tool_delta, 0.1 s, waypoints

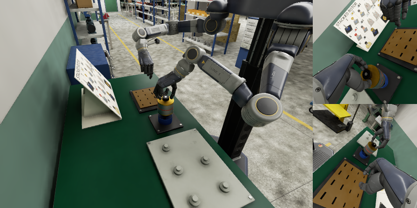R -47 409 881, 0 100 0, 35 0 -94, 14, tips 15 27 124, 15 67 125, 6 43 74, -10 40 66, -21 39 59. L 41 411 648, 1 100 1, 100 -1 -9, 37, tips 15 -21 124, 24 -72 125, 7 -73 125, -10 -40 66, -21 -39 59. Base. Camera 564, -1 58 82, 100 1 0

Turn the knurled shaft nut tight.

R500499500500500500499t500500500i500500500m500500499l500500500 L500498501501499408490t500495500i500504500m500505500l499500500 B500500500
